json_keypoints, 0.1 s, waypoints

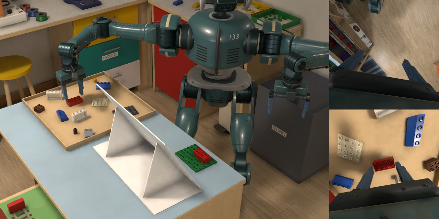R 287 -588 49, 0 0 -100, 73 -68 0, 62. L 393 282 132, 0 0 -100, 0 100 0, 110. Base. Camera 1854 100 1079, -82 -15 -55, -18 98 0
{"right": {"points": [287.6, -587.9, 169.1, 257.4, -559.6, 49.2, 317.4, -615.6, 49.0]}, "left": {"points": [393.3, 282.0, 251.8, 393.2, 347.0, 131.8, 393.4, 217.0, 131.8]}, "base": [0.0, 0.0, 0.000]}

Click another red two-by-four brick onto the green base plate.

{"right": {"points": [287.1, -588.2, 156.3, 257.1, -559.9, 36.3, 317.1, -615.9, 36.2]}, "left": {"points": [393.3, 282.1, 252.1, 393.3, 347.1, 132.1, 393.4, 217.1, 132.1]}, "base": [-0.2, -0.1, 0.000]}
